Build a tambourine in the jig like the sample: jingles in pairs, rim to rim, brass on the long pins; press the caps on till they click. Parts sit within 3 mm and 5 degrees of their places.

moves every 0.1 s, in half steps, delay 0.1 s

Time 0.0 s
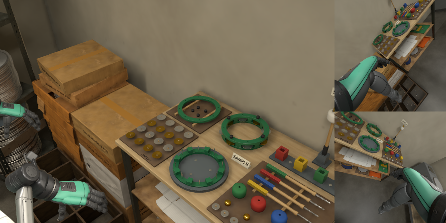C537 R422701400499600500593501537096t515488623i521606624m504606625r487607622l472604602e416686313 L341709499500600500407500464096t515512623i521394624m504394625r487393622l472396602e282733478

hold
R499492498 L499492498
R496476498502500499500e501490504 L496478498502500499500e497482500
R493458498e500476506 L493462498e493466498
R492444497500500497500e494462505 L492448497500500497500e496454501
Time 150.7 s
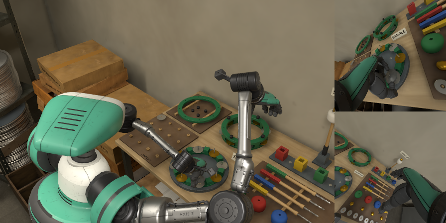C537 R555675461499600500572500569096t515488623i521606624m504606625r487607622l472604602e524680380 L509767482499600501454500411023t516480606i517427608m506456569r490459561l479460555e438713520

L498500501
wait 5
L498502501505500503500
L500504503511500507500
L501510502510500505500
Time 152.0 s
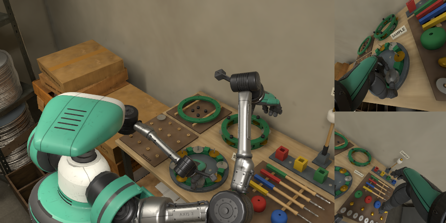C537 R555675461499600500573500569096t515488623i521606624m504606625r487607622l472604602e524680380 L509771482496600507454504412023t516480606i517427608m506456569r490459561l479460555e440714518

hold
hold
hold
hold
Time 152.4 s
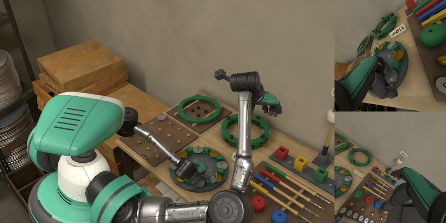C537 R555675461499600500573500569096t515488623i521606624m504606625r487607622l472604602e524680379 L509773482496600506454504411023t516480606i517427608m506456569r490459561l479460555e439716518

Li500501500
Lt500501500i500499500
Lt500502500i500498500
Lt499503500i500497500
Lt499506502i499494501m500500502r500500502l500500502
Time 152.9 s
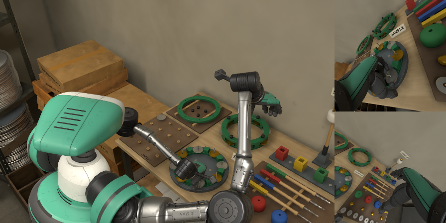C537 R555675461499600500573500569096t515488623i521606624m504606625r487607622l472604602e524680379 L509773482496600506454504411024t516480606i517426608m506456569r490459561l479460555e439716518

Lt499504502m500501504l500501502
Lm500501504l500501504
L500496500m500500503r500500502
L500482500m500500502r500500502
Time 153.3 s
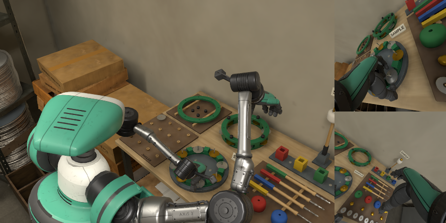C537 R555675461499600500573500569096t515488623i521606624m504606625r487607622l472604602e524680379 L509773482496600506454504411032t515485608i516421609m506457572r490459562l479461557e439716518

L498464504r500500502
L489450528r500500502
L480448557499500498500
L471464583r500501501
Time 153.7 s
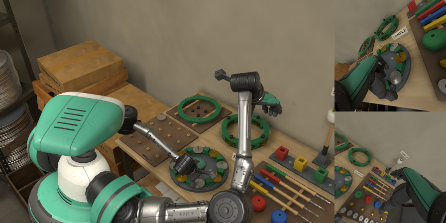C537 R555675461499600500572500569096t515488623i521606624m504606625r487607622l472604602e524680379 L508767484496600507454504412032t515485608i516420609m506457574r490459565l479461559e438714520

L465482598e436484570
L463494605e428486567
L463498605497500500500e423490561
L463498605e420492555
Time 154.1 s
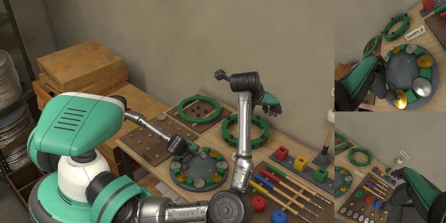C537 R555675461499600500572501569096t515488623i521606624m504606625r487607622l472604602e524680380 L501762503496600506453503412032t515485608i516420609m506457574r490460566l479461559e426711533

L460500605499500498500e420494547
L462500603e420494542
L463500605e421494533
L462502603e424496528
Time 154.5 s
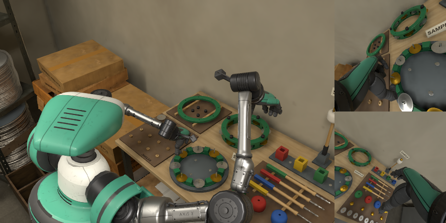C537 R555675461499600500572500569096t515488623i521606624m504606625r487607622l472604602e524680379 L494762525497600504453502412032t515485608i516420609m506457574r490460566l479461559e409709544

L460498605499500498500e424494522
L460500605e428496517
L463498605499500498500e434496512
L462500603e441496508
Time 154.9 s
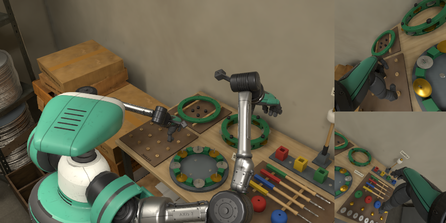C537 R555675461499600500573501569096t515488623i521606624m504606625r487607622l472604602e524680380 L487762544498600503453502412032t515485608i516420609m506457574r490460566l479461559e393708549

L462500603e444498505
L462498603499500498500e450496503
L460498605
L460502605
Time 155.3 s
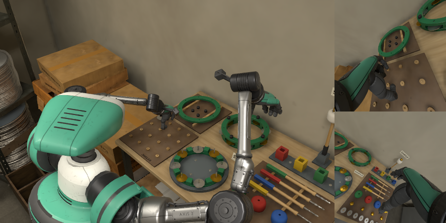C537 R555675461499600500573500569096t515488623i521606624m504606625r487607622l472604602e524680380 L479762568498600502453501412032t515485608i516420609m506457574r490460566l479461559e382707550

L463508602499500498500
L464522594
L469532581
L480536554
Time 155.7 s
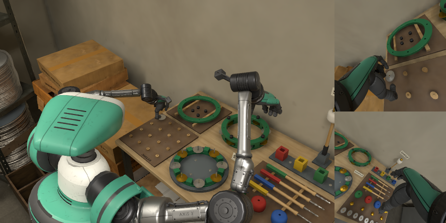C537 R555675461499600500573500569096t515488623i521606624m504606625r487607622l472604602e524680380 L472763587499600500453500412032t515485608i516420609m506457574r490460566l479461559e376708550

L491534526e502504499
L497522508
hold
hold
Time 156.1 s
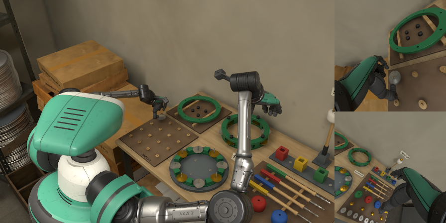C537 R555675461499600500572500569096t515488623i521606624m504606625r487607622l472604602e524680379 L469771597499600501453500412032t515485608i516420609m506457574r490460566l479461559e376710549

hold
L500510497
L502520496
L502526496
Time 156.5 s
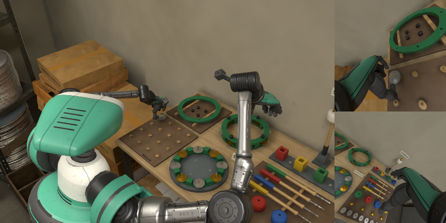C537 R555675461499600500572500569096t515488623i521606624m504606625r487607622l472604602e524680379 L469771597499600501453500412032t515485608i516420609m506457574r490460566l479461559e376710549

L502522499
L500514497
hold
hold
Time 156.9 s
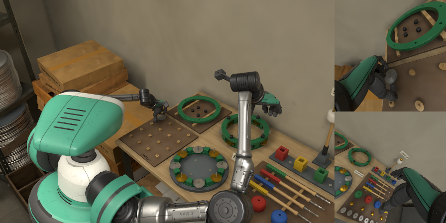C537 R555675461499600500573500569096t515488623i521606624m504606625r487607622l472604602e524680379 L469776596499600501453500412032t515485608i516420609m506457574r490460566l479461559e377712549

hold
Lt501495498i500506498
Li501510498
Li501504499
Lt501496500i501504500
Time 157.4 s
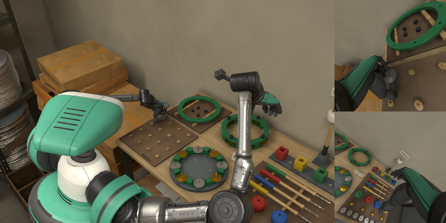C537 R555675461499600500572500569096t515488623i521606624m504606625r487607622l472604602e524680379 L469776596499600501453500412026t516482607i516426608m506457574r490460566l479461559e377712549

L500500500t499500500i500501500
Lt500499500i500503499m500500498r500500498l500499499
Lm500500497r500500497l501499498
Lm500500497l501500497
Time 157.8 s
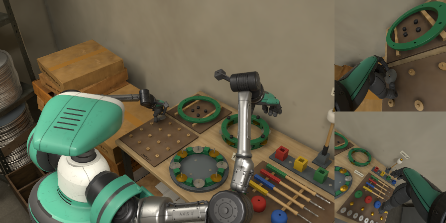C537 R555675461499600500572500569096t515488623i521606624m504606625r487607622l472604602e524680379 L469776596499600501453500412024t516481607i517427608m506457574r490460565l479461559e377712549

Lt500498499m500500497r500500497l500500498
Lr500499498l500500498
Lm500500498l500499499
Lr500499499
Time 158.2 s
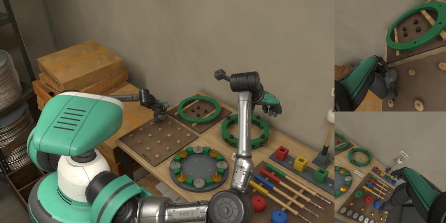C537 R555675461499600500572500569096t515488623i521606624m504606625r487607622l472604602e524680379 L469776596499600501453500412023t516480606i517427607m506457570r490460562l479460556e377712549

hold
hold
L500498500
L500488500
L500474500
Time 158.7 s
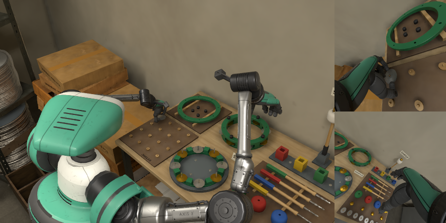C537 R555675461499600500573500569096t515488623i521606624m504606625r487607622l472604602e524680379 L469776596499600501453500412023t516480606i517427607m506457569r490459561l479460555e377712549

L505456490t500499500i501504500
L516438476
L532438452
L548458427e528484502
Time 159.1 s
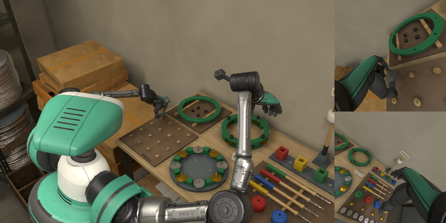C537 R555675461499600500573500569096t515488623i521606624m504606625r487607622l472604602e524680379 L471766593500600501453501412022t517480607i517428608m506457569r490459561l479460555e377710550

L561480411e543490501
L563494407e551496498
L564498406e557500496
L564500406e563502494
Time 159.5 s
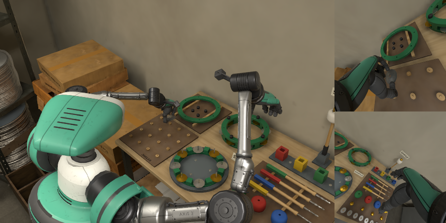C537 R555675461499600500572500569096t515488623i521606624m504606625r487607622l472604602e524680379 L483762575499600501453501412022t517480607i517428608m506457569r490459561l479460555e384708550

L564500406e567504490
L563498404499500498500e569504486
L563498404e573504480
L561500406e576504475
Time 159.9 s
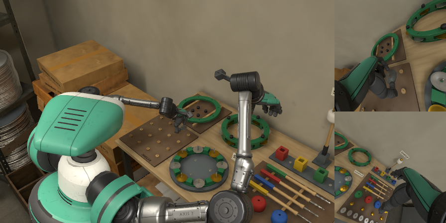C537 R555675461499600500572501569096t515488623i521606624m504606625r487607622l472604602e524680380 L496762555500600501453500412022t517480607i517428608m506457569r490459561l479460555e398708548

L561504408e576504469
L557512412e574508466
L547518429
L529524454
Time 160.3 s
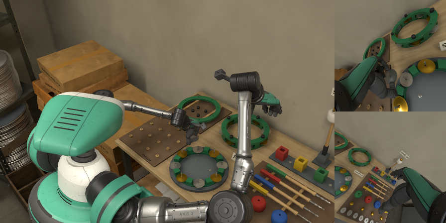C537 R555675461499600500572500569096t515488623i521606624m504606625r487607622l472604602e524680379 L507763539500600501453500412022t517480607i517428608m506457569r490459561l479460555e413709542

L515518477
hold
hold
L500500500
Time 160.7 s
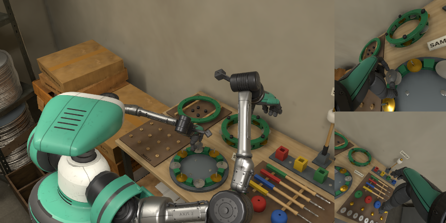C537 R555675461499600500572500569096t515488623i521606624m504606625r487607622l472604602e524680380 L511767532500600501453501412022t517480607i517428608m506457569r490459561l479460555e419711538

hold
L502502499503500503500
L502504499506500508500
L502510499509500508500
L502514499
